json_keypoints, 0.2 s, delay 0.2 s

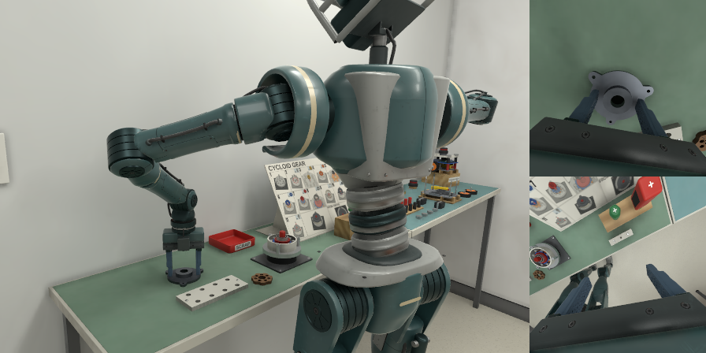R 337 -330 325, 0 0 -100, 1 -100 0, 97. L 390 324 20, 0 0 -100, -32 -95 0, 65. Base. Camera -599 629 503, 85 -48 -20, -49 -87 2
{"right": {"points": [337.8, -329.0, 445.2, 336.7, -271.1, 324.9, 337.9, -388.1, 325.4]}, "left": {"points": [389.1, 323.2, 139.8, 376.1, 283.1, 19.6, 403.0, 364.2, 20.0]}, "base": [0.0, 0.0, 0.000]}

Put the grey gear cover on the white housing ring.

{"right": {"points": [337.9, -329.1, 445.1, 336.8, -271.2, 324.8, 338.0, -388.1, 325.4]}, "left": {"points": [389.9, 323.4, 140.1, 383.5, 303.1, 20.0, 397.3, 344.7, 20.2]}}
